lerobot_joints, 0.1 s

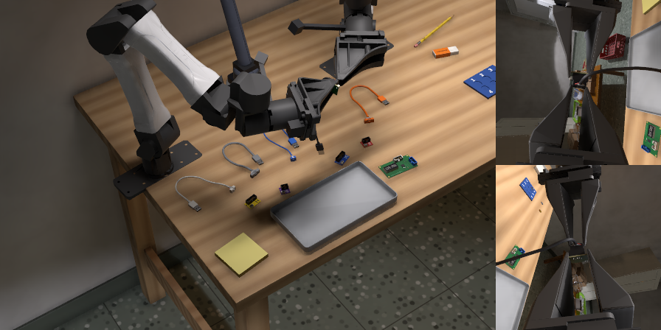R joints 21 -15 142 -30 41 95, 319 -33 246, 34 94 -8, 19 1 98, 24. L joints 46 -27 139 -8 96 95, 314 0 248, 75 -62 -24, -23 10 -97, 16. Camera 1235 -879 1292, -58 40 -71, 61 79 -5
{"right_j1.pos": 21.0, "right_j2.pos": -14.9, "right_j3.pos": 141.6, "right_j4.pos": -29.7, "right_j5.pos": 41.2, "right_j6.pos": 94.9, "right_grip.pos": 32, "left_j1.pos": 45.9, "left_j2.pos": -26.8, "left_j3.pos": 139.0, "left_j4.pos": -8.4, "left_j5.pos": 96.0, "left_j6.pos": 95.4, "left_grip.pos": 21}

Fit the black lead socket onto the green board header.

{"right_j1.pos": 20.6, "right_j2.pos": -13.6, "right_j3.pos": 141.8, "right_j4.pos": -33.2, "right_j5.pos": 40.0, "right_j6.pos": 96.4, "right_grip.pos": 27, "left_j1.pos": 44.8, "left_j2.pos": -26.5, "left_j3.pos": 139.5, "left_j4.pos": -10.2, "left_j5.pos": 93.8, "left_j6.pos": 95.5, "left_grip.pos": 16}
